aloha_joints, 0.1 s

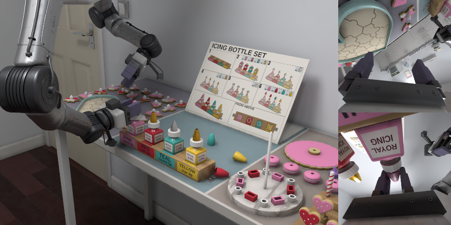R joints -5 43 -79 100 -133 -50 -36, 181 -85 135, 66 74 12, -75 66 0, 26. L joints -21 45 -30 122 75 -80 34, 114 181 140, -50 -59 -64, 19 -79 59, 94. Torso joints 692. Base. Camera 363 -1196 570, -6 92 -38, 100 6 0
[-0.371, 0.792, -0.530, 2.126, 1.308, -1.391, 0.586, 1.00, -0.079, 0.750, -1.385, 1.753, -2.324, -0.871, -0.622, 0.28, 0.692, 0.000, 0.000, 0.000]

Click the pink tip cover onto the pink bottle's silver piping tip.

[-0.371, 0.793, -0.530, 2.126, 1.308, -1.391, 0.586, 1.00, -0.074, 0.740, -1.389, 1.728, -2.330, -0.882, -0.611, 0.18, 0.692, 0.000, 0.000, 0.000]
